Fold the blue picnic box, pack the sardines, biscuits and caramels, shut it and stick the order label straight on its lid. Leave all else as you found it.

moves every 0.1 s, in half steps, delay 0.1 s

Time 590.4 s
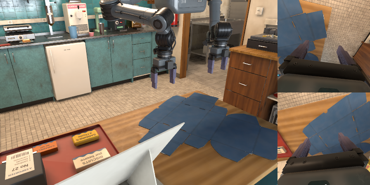C525 R526594475500600500585500553094e467510513 L604593521500600500585500552094e625563605

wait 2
Le515498494
Le524496489
Le523494487
Le521494486
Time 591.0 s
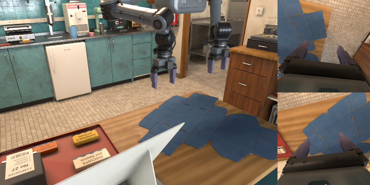C525 R526594475500600500585500553094e467510513 L604593521500600500585500552094e627563604

hold
hold
hold
B500498500
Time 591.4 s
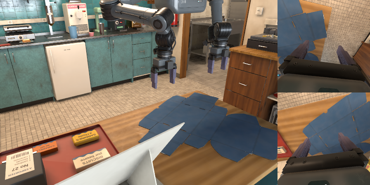C525 R526594475500600500585500553094e467510513 L604593521500600500585500552094e630562602

B500491500
B500481500
B500471500
B500461500
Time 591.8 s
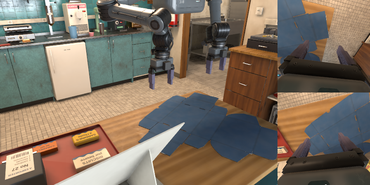C525 R520594472500600500585500553094e461510509 L598593517500600500585500552094e624562598

B499453501
B499446501
B500440500
B500436500
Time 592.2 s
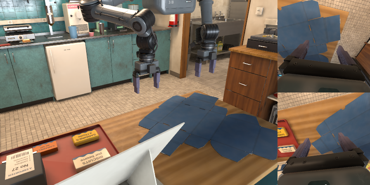C525 R504594461500600500585500553094e447510500 L581593507500600500585500553094e610562590

B500434501
B499434501
B499435500
B499437500
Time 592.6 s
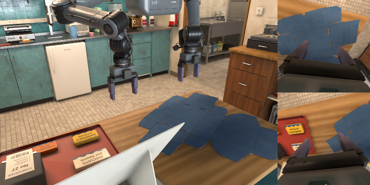C525 R479594446500600500585500553094e422510485 L556593492500600500585500553094e585562575

B500442501
B500447501
B500455500
B500463500
